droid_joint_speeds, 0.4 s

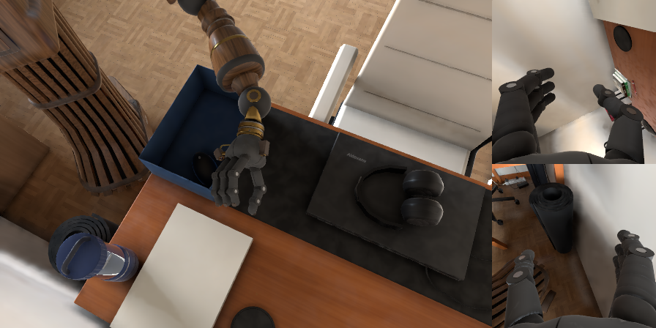R joints -67 45 130 -21 -10 128, 255 -277 -3, 71 32 -63, 47 -88 9, 126, tips 0 -75 145, 23 74 147, 0 74 147, -23 74 147. L joints -1 53 88 -40 29 54, 644 452 213, 88 -46 -6, 24 56 -79, 62, tips 0 40 145, 23 -39 146, 0 -39 146, -23 -38 147. Torso joints 702. Camera 827 432 891, -36 8 -93, 34 94 -5

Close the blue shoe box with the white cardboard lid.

[0.00, 0.00, 0.00, 0.00, 0.00, 0.00, 0.00, 0.000, 0.000, 0.000, 0.000, 0.000, 0.000, 0.000, 0.000, 0.000, 0.000, 0.000, 0.000, 0.63, -0.24, -0.71, -0.60, 0.96, -0.65, 0.51, 0.000, 0.000, 0.000, 0.000, 0.000, 0.000, 0.000, 0.000, 0.000, 0.000, 0.000, 0.000, 0.000]
